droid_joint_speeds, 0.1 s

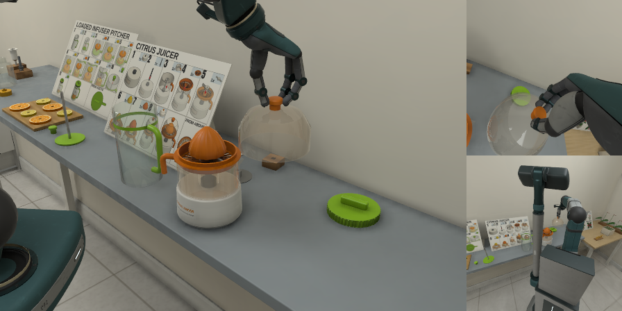R joints -23 0 96 48 0, 521 209 1143, 1 0 -100, 92 39 1, 20, tips 15 28 124, 25 62 125, 6 63 125. Torso joints 521. Base. Camera 516 -548 1398, -8 89 -44, 100 9 -1

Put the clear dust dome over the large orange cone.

[-0.33, -0.28, 0.03, 0.32, -0.05, 0.95, 0.000, 0.000, 0.000, 0.000, 0.000, 0.000, 0.000, 0.000, 0.000, 0.000, 0.000, 0.000, 0.00]
